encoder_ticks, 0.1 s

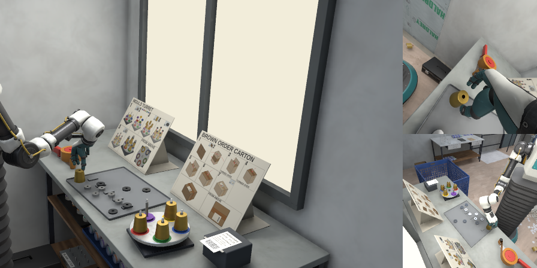R joints 17 5 91 40 -93 -63, 465 -162 81, 0 0 -100, 34 94 0, 51, tips 15 14 125, 23 80 126, 6 80 125, -10 40 66, -21 39 60. Torso joints 438. Base. Camera -802 -1439 827, 84 45 -31, 49 -87 7
2241,2106,3087,2499,990,1330,51,15,14,125,23,80,126,6,80,125,-10,40,66,-21,39,60,438,0,0,2048

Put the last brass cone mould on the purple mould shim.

2237,2104,3053,2496,1019,1306,52,15,14,125,23,80,126,6,80,125,-10,40,66,-21,39,60,438,0,0,2048
